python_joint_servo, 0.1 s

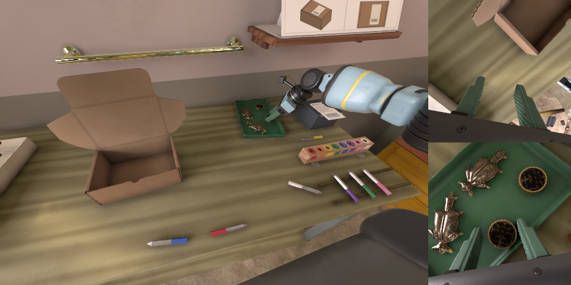R joints 123 53 -101 59 116 -56 -46, 691 -429 23, 38 34 -86, 68 -73 1, 51. L joints 140 56 -85 90 107 -101 -21, 539 330 213, 0 -17 -98, -86 -51 9, 45. Torso joints 289. Base. Head -17 46. Camera 226 -23 431, 67 -20 -72, -29 -96 0
right.servo_j([2.150, 0.921, -1.754, 1.026, 2.031, -0.979, -0.794])
right.gripper.move(0.051)
left.servo_j([2.438, 0.980, -1.488, 1.573, 1.869, -1.769, -0.368])
left.gripper.move(0.045)
torso.move(0.289)
base.move(0.000, 0.000, 0.000)
head.move(-0.298, 0.801)

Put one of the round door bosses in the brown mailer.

right.servo_j([2.152, 0.917, -1.760, 1.021, 2.025, -0.986, -0.780])
right.gripper.move(0.026)
